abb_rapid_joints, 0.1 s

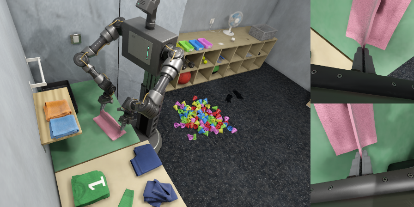R joints 60 13 -125 103 -54 -62 91, 373 -133 838, 41 -2 -91, 91 -5 41, 3. L joints 63 16 -126 103 -46 -57 76, 393 131 843, 38 -2 -92, -92 5 -38, 2. Torso joints 935. Base. Camera 1062 803 2058, -61 -39 -69, -64 75 15
T_ROB_R: MoveAbsJ [59.9,12.8,-125.5,103.0,-54.4,-61.7,90.8], vmax, fine, tool0;
T_ROB_R: g_MoveTo 2.7;
T_ROB_L: MoveAbsJ [62.5,15.8,-125.5,103.0,-45.5,-57.0,75.5], vmax, fine, tool0;
T_ROB_L: g_MoveTo 2.5;
Set_torso [935.3];
Set_base [0.0,0.0,0.0];

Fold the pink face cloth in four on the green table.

T_ROB_R: MoveAbsJ [57.1,12.0,-127.6,101.5,-50.0,-66.1,88.8], vmax, fine, tool0;
T_ROB_R: g_MoveTo 0.3;
T_ROB_L: MoveAbsJ [59.3,16.7,-126.7,101.6,-38.4,-60.4,69.2], vmax, fine, tool0;
T_ROB_L: g_MoveTo 0.4;
